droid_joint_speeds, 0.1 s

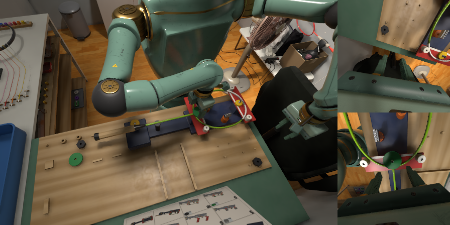R joints 104 28 -99 128 -122 99 -23, 356 -74 151, 0 0 -100, 100 4 0, 67. L joints 121 25 -121 80 138 -87 -18, 576 169 192, 0 1 -100, -100 1 0, 35. Torso joints 268. Base. Camera 631 -325 733, -45 21 -87, 37 93 3

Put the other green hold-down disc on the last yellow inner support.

[0.18, 1.02, -0.08, 0.42, 0.05, 0.04, -0.22, 0.39, 0.00, 0.02, 0.00, 0.01, -0.01, 0.01, -0.01, 0.68, 0.000, 0.000, 0.000, 0.00]
